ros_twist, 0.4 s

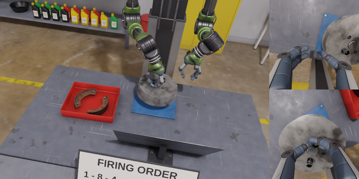R 445 -27 1004, 0 0 -100, -43 -90 0, 0, tips 0 -11 143, 12 -4 139, -12 16 147. L 390 152 1053, -1 0 -100, 7 -100 0, 30, tips 0 24 146, 12 -23 147, -12 -23 147. Base. Camera 1408 -45 1821, -74 -6 -67, -15 99 7

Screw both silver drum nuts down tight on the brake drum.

right_twist: {linear: {x: 0.001, y: -0.004, z: -0.001}, angular: {x: -0.01, y: -0.01, z: -0.67}}
right_gripper: {position: 0.000}
right_thumb: {thumb_x: 0.000, thumb_y: 0.000, thumb_z: 0.000}
right_index: {index_x: 0.000, index_y: 0.005, index_z: 0.004}
right_middle: {middle_x: 0.000, middle_y: -0.005, middle_z: -0.004}
left_twist: {linear: {x: 0.000, y: 0.000, z: 0.000}, angular: {x: 0.00, y: 0.00, z: 0.00}}
left_gripper: {position: 0.030}
left_thumb: {thumb_x: 0.000, thumb_y: 0.000, thumb_z: 0.000}
left_index: {index_x: 0.000, index_y: 0.000, index_z: 0.000}
left_middle: {middle_x: 0.000, middle_y: 0.000, middle_z: 0.000}
cmd_vel: {linear: {x: 0.000, y: 0.000}, angular: {z: 0.000}}
